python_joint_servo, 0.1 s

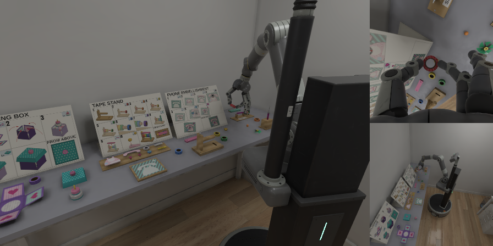R joints -17 22 -25 99 11 61 94, 655 24 175, 23 20 -95, -63 -72 -30, 34, tips 0 -31 175, 30 95 176, 0 26 177, -30 95 176. Torso joints 656. Base. Camera -572 516 583, 91 -12 -39, -13 -99 -1
arm.servo_j([-0.293, 0.376, -0.435, 1.724, 0.197, 1.066, 1.642])
arm.gripper.move(0.034)
arm.move_thumb(0.000, -0.031, 0.175)
arm.move_index(0.030, 0.095, 0.176)
arm.move_middle(0.000, 0.026, 0.177)
arm.move_ring(-0.030, 0.095, 0.176)
torso.move(0.656)
base.move(0.000, 0.000, 0.000)

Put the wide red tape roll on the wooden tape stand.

arm.servo_j([-0.291, 0.327, -0.427, 1.810, 0.214, 1.174, 1.666])
arm.gripper.move(0.019)
arm.move_thumb(0.000, -0.019, 0.172)
arm.move_middle(0.000, 0.006, 0.171)
